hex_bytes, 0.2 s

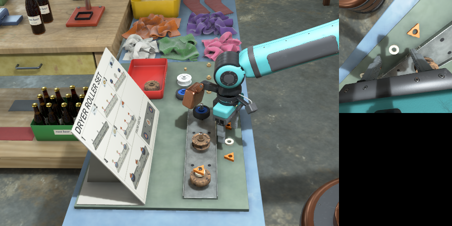R 127 823 976, 0 100 0, -56 0 -83, 72. Camera 882, -4 60 80, 100 7 0

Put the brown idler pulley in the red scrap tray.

7328FC6D180080080058D
